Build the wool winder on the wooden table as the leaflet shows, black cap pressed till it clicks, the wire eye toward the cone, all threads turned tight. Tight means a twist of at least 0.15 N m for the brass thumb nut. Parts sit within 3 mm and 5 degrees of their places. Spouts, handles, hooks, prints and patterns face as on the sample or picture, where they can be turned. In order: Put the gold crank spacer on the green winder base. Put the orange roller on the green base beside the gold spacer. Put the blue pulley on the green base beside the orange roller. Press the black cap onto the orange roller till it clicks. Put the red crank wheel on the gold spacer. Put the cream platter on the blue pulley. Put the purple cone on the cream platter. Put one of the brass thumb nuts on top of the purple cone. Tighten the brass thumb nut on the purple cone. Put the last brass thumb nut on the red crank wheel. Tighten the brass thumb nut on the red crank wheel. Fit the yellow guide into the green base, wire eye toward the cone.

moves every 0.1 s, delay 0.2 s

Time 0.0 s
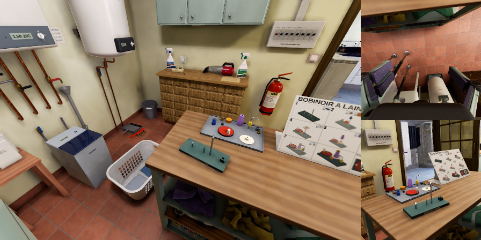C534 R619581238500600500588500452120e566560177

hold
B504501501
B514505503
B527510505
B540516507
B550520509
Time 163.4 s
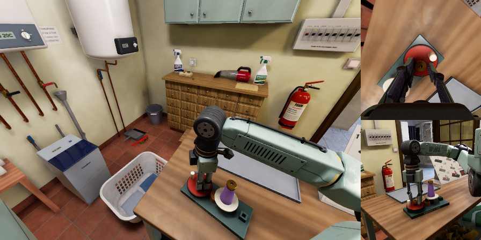C534 R521614322500600500482500598033e596568273

R500500498501556500500
R500500498501562500500e494467484
R499500498500562500500e494474490
R499499498500561500493e496485494
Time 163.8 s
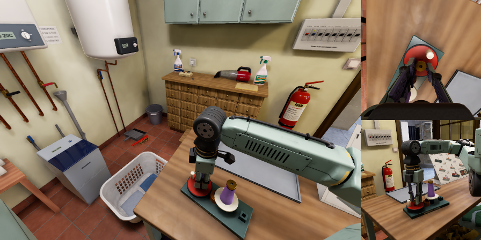C534 R521614321500600500527500596025e595561269

R498499499500561500504e499497500
R498499499500554500510e499498501
R499499500500512500508
R501500500500467500500
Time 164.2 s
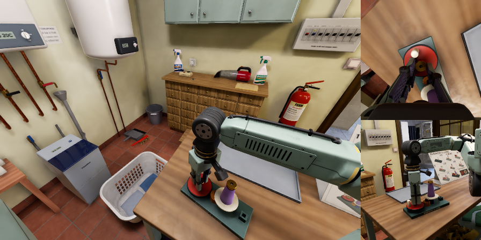C534 R520614321500600500592499540027e593553266

R502501501500443500500e507530510
R502501502499438500500
R501500502500438500500e502528513
R500500502500439500500e501512506
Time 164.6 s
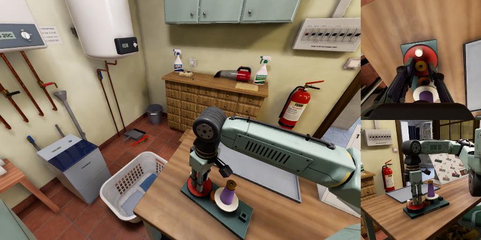C534 R521614321500600501565500576033e595561269

R500500502500438499500e501508505
R500500502500446499486e499496501
R500501500500488500500e498481492
R501500498500533500500
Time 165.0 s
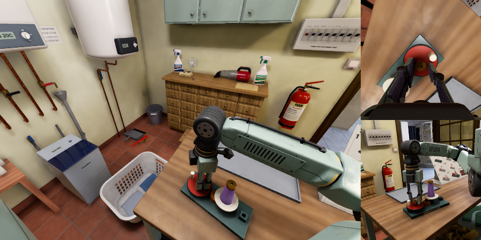C534 R521614322500600500482500598033e596568273

R500499498500557500500e495470487
R499499498500561500500
R499499498500561500492e496481491
R499499498500562500500e498492496
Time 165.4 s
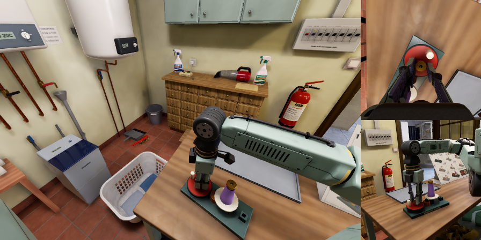C534 R521614321500600500527500596026e594559269

R498500499500562501504e500499499
R498500499500558500500e499496500
R499499499500536500500e500498499
R499499500500515500500
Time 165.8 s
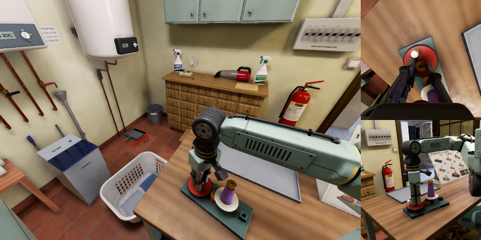C534 R520614321500600500595500531025e593553267

hold
hold
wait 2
R501499500500475500510
R501499500500450500508e507526509
